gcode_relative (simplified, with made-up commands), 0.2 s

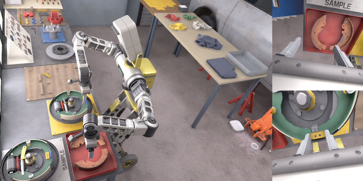R 360 34 128, 0 0 -100, 2 -100 0, 39. L 421 454 205, 0 0 -100, -7 -100 0, 90. Base. Camera 572 998 1165, -38 -62 -68, -91 36 18

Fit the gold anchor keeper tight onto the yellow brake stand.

T1 G91 G1 X1.0 Y7.5 Z-12.8 A0.0 B0.0 C0.0 S29.2
